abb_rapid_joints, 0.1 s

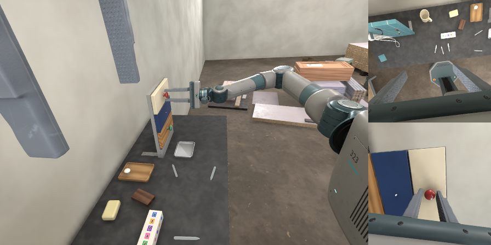R joints 94 85 -100 114 -11 -29 -157, 710 -533 309, 100 0 0, 0 -22 97, 37. L joints 154 11 -141 47 -27 115 -158, 561 199 625, 0 0 -100, 0 -100 0, 128. Torso joints 609. Base. Camera 448 355 691, 18 -84 -51, -98 -16 -8
T_ROB_R: MoveAbsJ [94.5,85.1,-99.9,113.9,-10.8,-29.4,-156.9], vmax, fine, tool0;
T_ROB_R: g_MoveTo 36.9;
T_ROB_L: MoveAbsJ [154.0,10.5,-140.6,47.5,-26.6,115.0,-158.1], vmax, fine, tool0;
T_ROB_L: g_MoveTo 128.0;
Set_torso [609.5];
Set_base [0.0,0.0,0.0];

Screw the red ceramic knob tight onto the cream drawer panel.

T_ROB_R: MoveAbsJ [94.6,85.1,-99.9,114.0,-10.6,-29.5,-158.2], vmax, fine, tool0;
T_ROB_R: g_MoveTo 30.9;
